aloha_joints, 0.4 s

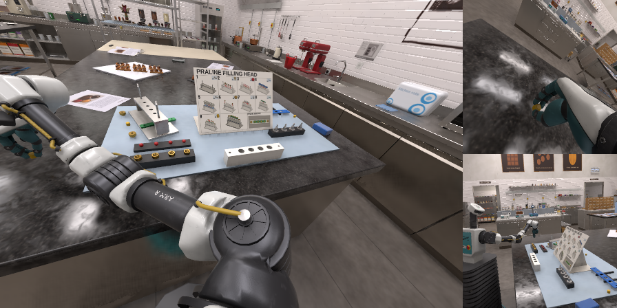R joints 77 12 54 28 -88 -28, 729 -289 61, 5 5 -100, 90 44 7, 8, tips 15 34 124, 24 56 126, 6 57 125, -10 43 55, -22 42 50. Torso joints 236. Base. Head -75 38. Camera 81 -88 442, 12 -76 -64, -96 -26 13
[1.335, 0.215, 0.935, 0.488, -1.531, -0.488, 0.08, 0.015, 0.034, 0.124, 0.024, 0.056, 0.126, 0.006, 0.057, 0.125, -0.010, 0.043, 0.055, -0.022, 0.042, 0.050, 0.236, 0.000, 0.000, 0.000, -1.303, 0.658]

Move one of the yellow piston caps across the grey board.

[1.338, 0.218, 0.928, 0.491, -1.528, -0.491, 0.00, 0.018, 0.054, 0.117, 0.021, 0.045, 0.121, 0.005, 0.048, 0.121, -0.010, 0.044, 0.055, -0.021, 0.041, 0.051, 0.236, 0.008, 0.091, -0.229, -1.303, 0.658]
